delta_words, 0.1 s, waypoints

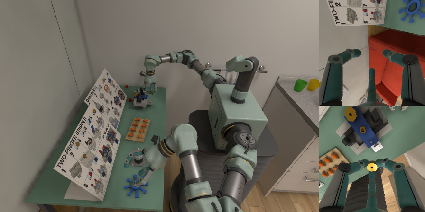R -46 758 1113, 0 100 -2, 94 0 35, 20, tips 0 -17 146, 16 9 146, -16 9 146. L -76 611 366, -69 70 -15, 58 67 47, 59, tips 0 38 146, 32 -19 147, -32 -19 147. Base. Camera 1711, 2 62 78, 100 -3 0

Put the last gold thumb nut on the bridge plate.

R left 34 down 15 away 30 tipaway 1 cw 2 close 15t500509496i489492494m511494494 L near 1 open 1t500500500i500500500m500500500 B500500499
